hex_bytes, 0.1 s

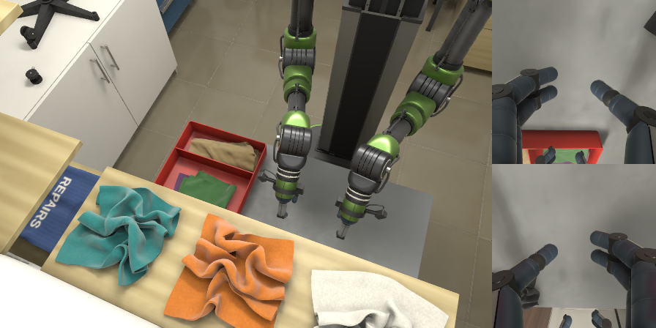R 45 1012 411, 4 100 -9, 37 7 93, 36, tips 0 -27 146, 12 26 147, -12 26 147. L 194 1012 352, -9 100 -4, -36 -7 -93, 36, tips 0 27 145, 12 -26 147, -12 -26 147. Base. Camera 1183, -7 88 48, 100 8 0

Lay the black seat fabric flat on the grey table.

7FB7FC803800800800B70800800800800800800800800800805804803800800800B6B8008008008008008008008008007FE96A802
